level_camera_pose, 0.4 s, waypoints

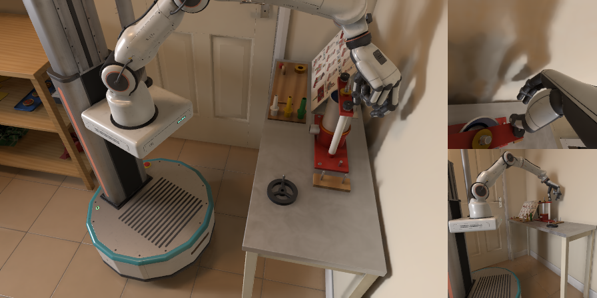R 432 598 767, -1 100 1, 71 1 -71, 42, tips 28 33 178, 34 96 178, 9 96 177, -14 57 94, -31 56 85. Base. Camera 1594, -1 71 70, 100 1 0
R608649442499600501571501429042t500500500i500500500m500500500r500500500l500500500 B500500500

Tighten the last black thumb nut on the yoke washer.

R598649438500600500571500429038t494504499i500501500r500501499l501500499
